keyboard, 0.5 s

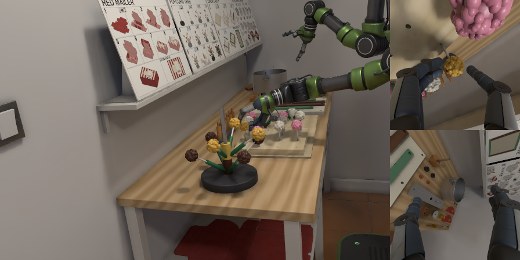R 486 199 1961, -44 52 73, -27 -86 44, 126, tips 0 -75 146, 12 74 147, -12 74 147. L 145 407 1358, -68 67 31, -72 -52 -45, 45, tips 0 31 145, 12 -31 146, -12 -31 146. Base. Camera 507, -4 29 96, 99 12 0

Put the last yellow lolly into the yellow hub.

L> a1 f1 x14 thumb 0 -6 1 index 0 11 0 middle 0 11 0
